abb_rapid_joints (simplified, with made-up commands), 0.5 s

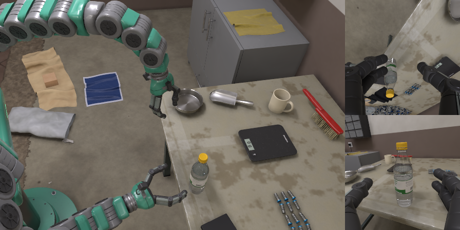R joints 43 20 30 35 91 20 -121, 622 -433 154, 100 9 0, 9 -100 0, 104, tips 0 -61 145, 12 60 147, -12 60 147. L joints -14 18 -12 7 15 27 -124, 697 -223 277, 18 -16 -97, 93 35 11, 50, tips 0 34 146, 12 -33 147, -12 -33 146. Camera 344 -881 1078, 33 58 -75, 90 -43 6
T_ROB_R: MoveAbsJ [43.1,20.1,29.7,34.9,91.5,20.4,-120.6], v10, fine, tool0;
T_ROB_R: g_MoveTo 104.0;
T_ROB_R: Set_thumb [0.0,-61.0,145.3];
T_ROB_R: Set_index [11.5,60.5,146.7];
T_ROB_R: Set_middle [-11.5,59.7,146.7];
T_ROB_L: MoveAbsJ [-14.5,18.3,-12.1,6.9,15.1,27.1,-123.9], v10, fine, tool0;
T_ROB_L: g_MoveTo 50.4;
T_ROB_L: Set_thumb [0.0,34.3,145.6];
T_ROB_L: Set_index [11.5,-33.0,146.8];
T_ROB_L: Set_middle [-11.5,-33.4,146.3];

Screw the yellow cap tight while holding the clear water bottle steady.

Stop;
